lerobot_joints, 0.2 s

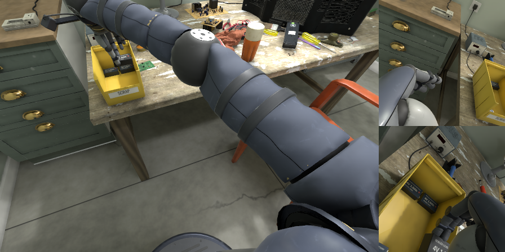R joints 95 -10 -81 27 -125 75 -144, 749 0 157, -1 -18 -98, 100 -1 -1, 28, tips 14 8 125, 21 51 123, 7 51 122, -12 90 122, -28 92 108. L joints 31 40 10 119 61 -87 69, 543 283 227, 31 -77 -57, -91 -42 8, 96, tips 15 12 123, 21 -106 124, 4 -106 125, -13 -107 122, -28 -104 102. Torso joints 532. Camera 121 -28 487, 58 -23 -78, -36 -93 0
{"right_j1.pos": 94.7, "right_j2.pos": -10.0, "right_j3.pos": -80.7, "right_j4.pos": 27.1, "right_j5.pos": -125.3, "right_j6.pos": 74.6, "right_j7.pos": -143.6, "right_grip.pos": 30, "right_thumb_x.pos": 13.7, "right_thumb_y.pos": 7.5, "right_thumb_z.pos": 125.1, "right_index_x.pos": 21.1, "right_index_y.pos": 50.6, "right_index_z.pos": 123.2, "right_middle_x.pos": 6.6, "right_middle_y.pos": 51.4, "right_middle_z.pos": 121.8, "right_ring_x.pos": -12.4, "right_ring_y.pos": 89.7, "right_ring_z.pos": 121.7, "right_little_x.pos": -27.5, "right_little_y.pos": 91.7, "right_little_z.pos": 108.4, "left_j1.pos": 30.7, "left_j2.pos": 40.3, "left_j3.pos": 10.4, "left_j4.pos": 118.6, "left_j5.pos": 61.2, "left_j6.pos": -87.4, "left_j7.pos": 69.0, "left_grip.pos": 100, "left_thumb_x.pos": 15.0, "left_thumb_y.pos": 12.0, "left_thumb_z.pos": 123.1, "left_index_x.pos": 21.1, "left_index_y.pos": -105.6, "left_index_z.pos": 124.2, "left_middle_x.pos": 4.0, "left_middle_y.pos": -106.2, "left_middle_z.pos": 125.3, "left_ring_x.pos": -12.6, "left_ring_y.pos": -106.9, "left_ring_z.pos": 121.5, "left_little_x.pos": -28.1, "left_little_y.pos": -104.4, "left_little_z.pos": 102.2, "t1.pos": 531.6}

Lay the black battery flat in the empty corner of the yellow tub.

{"right_j1.pos": 92.0, "right_j2.pos": -12.5, "right_j3.pos": -82.3, "right_j4.pos": 22.1, "right_j5.pos": -126.1, "right_j6.pos": 72.4, "right_j7.pos": -143.6, "right_grip.pos": 15, "right_thumb_x.pos": 13.5, "right_thumb_y.pos": 32.6, "right_thumb_z.pos": 122.9, "right_index_x.pos": 20.2, "right_index_y.pos": 41.6, "right_index_z.pos": 118.8, "right_middle_x.pos": 5.1, "right_middle_y.pos": 41.2, "right_middle_z.pos": 115.6, "right_ring_x.pos": -12.5, "right_ring_y.pos": 90.2, "right_ring_z.pos": 121.7, "right_little_x.pos": -27.5, "right_little_y.pos": 91.7, "right_little_z.pos": 108.4, "left_j1.pos": 30.6, "left_j2.pos": 40.3, "left_j3.pos": 10.5, "left_j4.pos": 118.6, "left_j5.pos": 61.3, "left_j6.pos": -87.4, "left_j7.pos": 69.0, "left_grip.pos": 100, "left_thumb_x.pos": 15.0, "left_thumb_y.pos": 12.0, "left_thumb_z.pos": 123.1, "left_index_x.pos": 21.1, "left_index_y.pos": -105.6, "left_index_z.pos": 124.2, "left_middle_x.pos": 4.0, "left_middle_y.pos": -106.2, "left_middle_z.pos": 125.3, "left_ring_x.pos": -12.6, "left_ring_y.pos": -106.9, "left_ring_z.pos": 121.5, "left_little_x.pos": -28.2, "left_little_y.pos": -104.4, "left_little_z.pos": 102.2, "t1.pos": 531.6}
